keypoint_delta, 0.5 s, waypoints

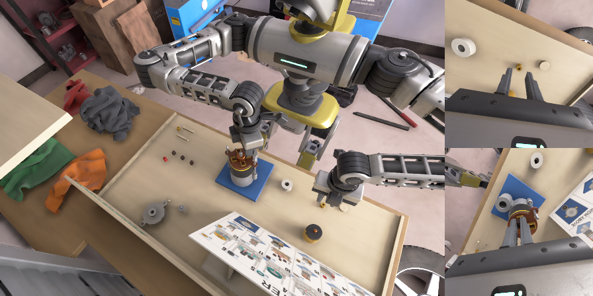R 13 563 354, 0 100 0, 25 0 -97, 8. L 240 681 235, 0 100 0, 90 0 -43, 28. Base. Camera 1586, -9 83 54, 99 11 0

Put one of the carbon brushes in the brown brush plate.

R499481501503501491499500506 L500500500 B500500500
